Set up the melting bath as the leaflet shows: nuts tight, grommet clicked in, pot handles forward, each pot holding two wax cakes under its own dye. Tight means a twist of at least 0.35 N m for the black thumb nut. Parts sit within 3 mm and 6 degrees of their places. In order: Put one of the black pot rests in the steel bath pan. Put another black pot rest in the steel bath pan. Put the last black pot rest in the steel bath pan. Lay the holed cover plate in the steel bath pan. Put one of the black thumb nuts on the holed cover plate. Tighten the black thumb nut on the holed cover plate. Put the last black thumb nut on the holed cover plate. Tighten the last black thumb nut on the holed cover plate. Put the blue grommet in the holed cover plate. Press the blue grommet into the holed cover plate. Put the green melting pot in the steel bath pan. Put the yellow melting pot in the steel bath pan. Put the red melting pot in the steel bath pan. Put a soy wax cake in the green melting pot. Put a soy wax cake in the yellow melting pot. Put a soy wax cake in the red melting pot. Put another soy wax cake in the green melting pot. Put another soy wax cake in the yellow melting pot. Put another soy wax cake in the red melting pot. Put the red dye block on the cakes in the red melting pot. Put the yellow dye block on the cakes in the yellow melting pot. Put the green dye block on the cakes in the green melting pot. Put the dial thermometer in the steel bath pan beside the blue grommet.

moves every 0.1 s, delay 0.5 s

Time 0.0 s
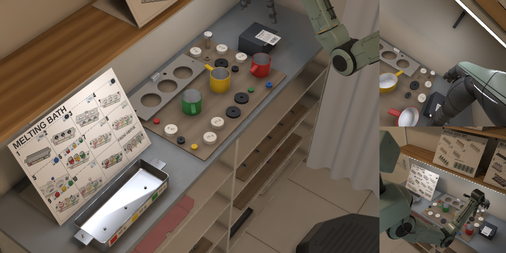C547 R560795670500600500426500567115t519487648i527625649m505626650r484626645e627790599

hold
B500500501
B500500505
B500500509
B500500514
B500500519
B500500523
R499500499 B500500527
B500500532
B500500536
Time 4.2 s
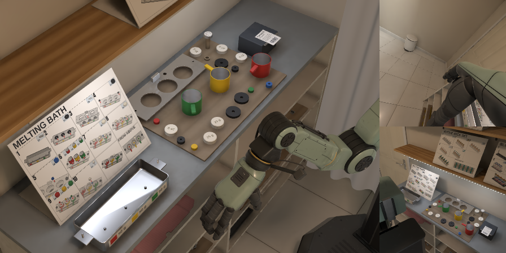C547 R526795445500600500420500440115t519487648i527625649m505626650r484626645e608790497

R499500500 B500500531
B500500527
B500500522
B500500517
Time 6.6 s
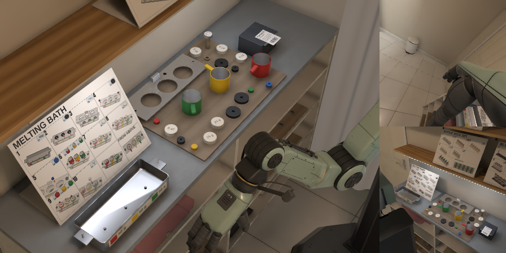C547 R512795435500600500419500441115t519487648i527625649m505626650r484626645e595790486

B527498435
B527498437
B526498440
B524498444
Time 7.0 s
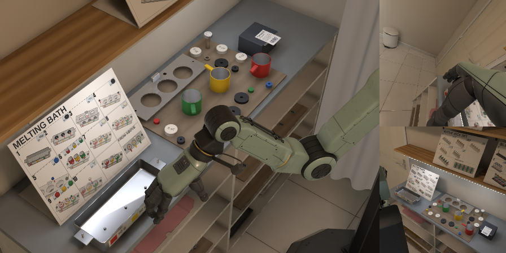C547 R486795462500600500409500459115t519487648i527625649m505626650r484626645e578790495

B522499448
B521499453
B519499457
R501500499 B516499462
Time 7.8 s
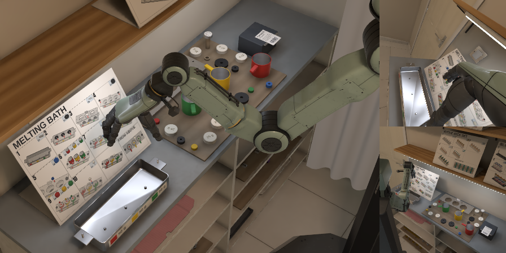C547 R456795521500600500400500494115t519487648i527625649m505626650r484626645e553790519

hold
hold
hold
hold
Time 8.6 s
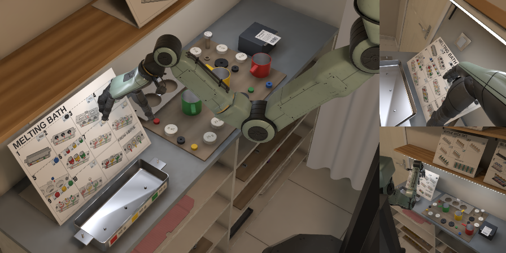C547 R451795541500600500400500506115t519487648i527625649m505626650r484626645e547790528

hold
hold
hold
hold
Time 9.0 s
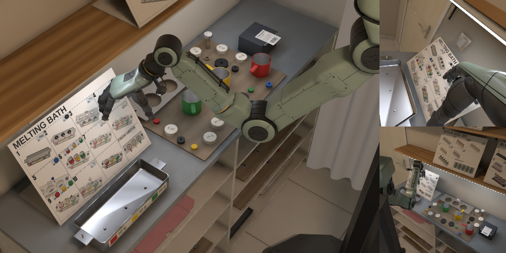C547 R451795541500600500400500506115t519487648i527625649m505626650r484626645e547790528

Ri501500500r500490501
Ri502500500m502500500r500456495
Ri503500500r502427464
Rm503500500r503437441
Rr503467446
Rm501500500r501493471
Rr500498490
Rr500500494
R504500506500501500500t500503501i500494501m500497500
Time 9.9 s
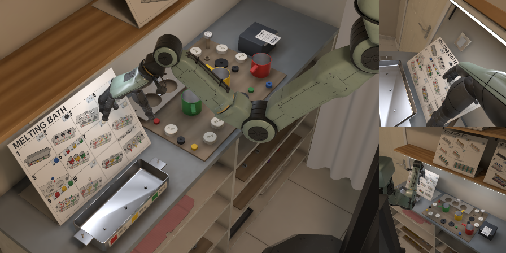C547 R451795541500600500400500506115t519487648i529625649m507626650r484580639e547790528

R511500516500504500500t500507501i500491501m500493500r500501497
R518500527500507500500t500510501i500488500m500490500
R525500536500509500500t500511500i500489500m500489500
R529500541500511500500t500510500i500490500m500489500
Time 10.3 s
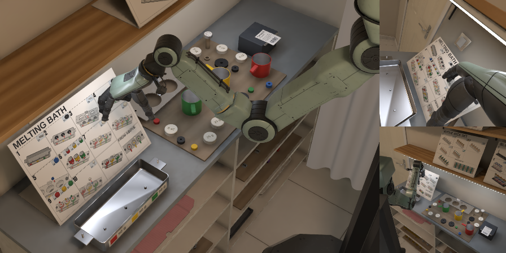C547 R451795541500600500400500506115t519487647i530625649m508626650r486547584e547790528

R531500541500511500500t500510500i500490500m500489500
R533500538500511499500t500511500i500489500m500489500
R535500536500512499500t500511500i500496500m500489500
R539500533500511499500t500504500i500496500m500495500
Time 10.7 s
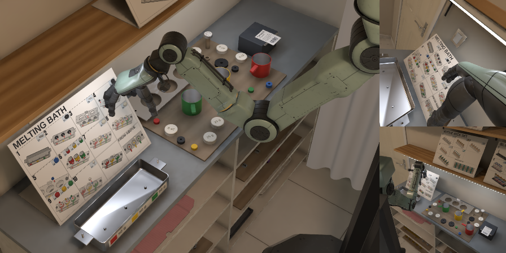C547 R455795547500600500401500511104t520494649i530615650m508619650r486548580e550792530

R543500528500508499500t500503500m500496500
R545500525501504499500t500503500
R545500524501500499500t501521498i500490499m500489498r500501498
R545500524500495499500t500501500i501499500m500499500r500501500
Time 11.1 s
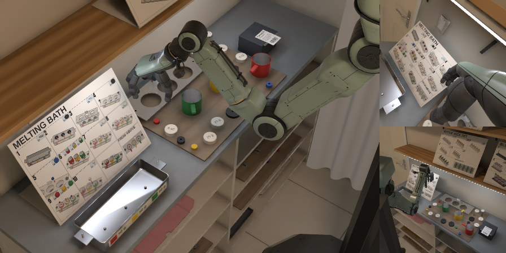C547 R469795565499600500404499528078t520506649i530602650m508605650r486548580e558796536

R545500524500492499500t500498500r500500501
R545502524500490499500
R545503524500489499500i500502500
R544508524500489499500
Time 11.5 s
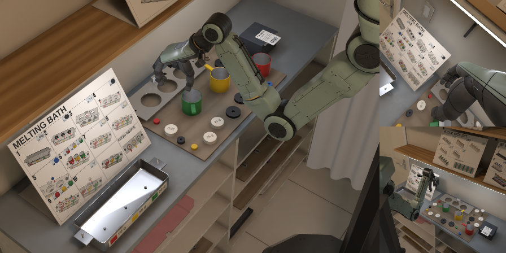C547 R488795577499600500408499539067t520513649i530598650m508599650r486548580e568800538

R542516522500489499500t500499500
R537524520500490499500
R531531517500492499500
R524537513500494499500
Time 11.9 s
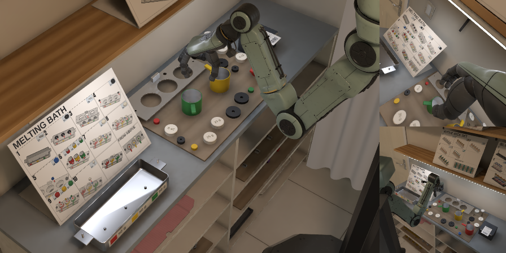C547 R508795588499600500405499530062t520516649i531597650m508597650r486548580e579802543

R518542509500495499500
R513545506500497499500
R509545504500498500500
R505540503
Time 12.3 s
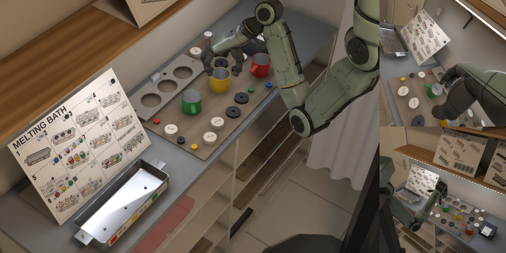C547 R526802597499600500401499514064t520515649i531598650m508597650r486548580e589804545

R502531501
R501519500
R500508499
hold
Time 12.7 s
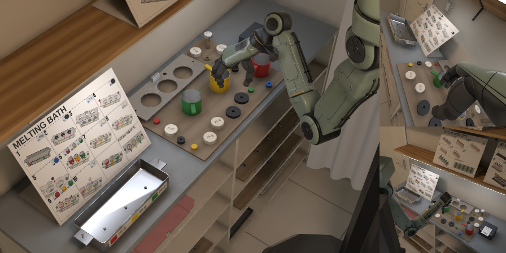C547 R535820601500600499400500506064t520515649i531598650m508597650r486548580e596807538

hold
hold
R500500500
hold
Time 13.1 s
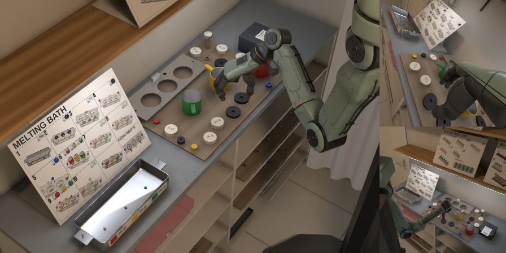C547 R537834602500600499400500505064t520515649i531598650m508597650r486548580e599809533

hold
R500512500
R499524501
R499531501
R500533500
R500527499
R500518500501500500500
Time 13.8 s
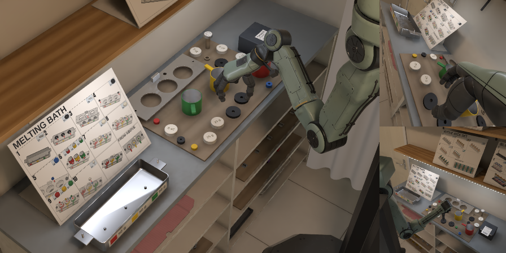C547 R536834602500600500400500505064t520515649i531598650m508597650r486548580e599809532

R500509500
hold
hold
Rt500504500i500496500m500497500
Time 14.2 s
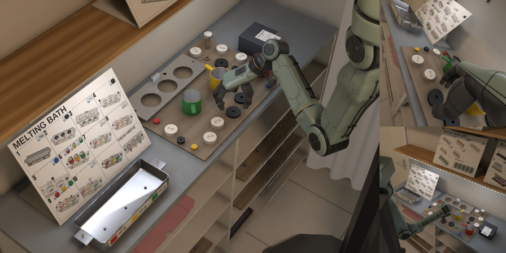C547 R536847602500600499400500505064t520515649i531598650m508597650r486548580e600809530

Rt500507500i500493500m500493500
Rt500511500i500490500m500490500
Rt500512500i500488500m500489500
Rt500511500i500488500m500490500
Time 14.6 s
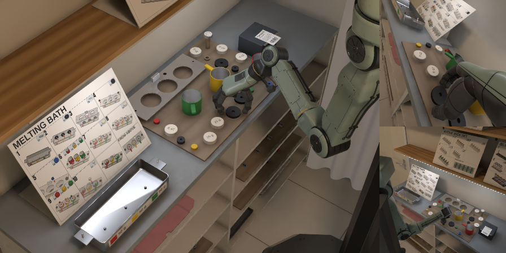C547 R536851602500600500400500505064t520515649i531598650m508597650r486548580e601810529

Rt500499500i500495500m500501500
Rt500503499i499499499m500500499r500500499
Rt500508499i499499499m500498499r500500497
Rt501512498i499497499m500495499r500500496
hold
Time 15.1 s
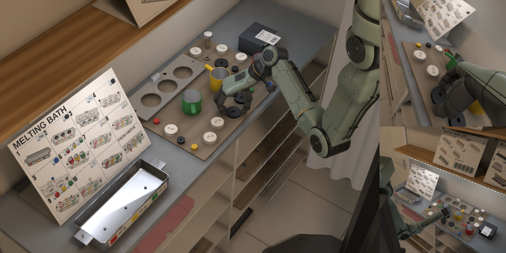C547 R536851602500600500400500505049t520520649i531589650m508588650r486548580e601810529

R499495499t501512499i499495500m500495499r500500496
R499483499t501511499
R495470495i499494499m500494499r500500497
R489463488r500501497
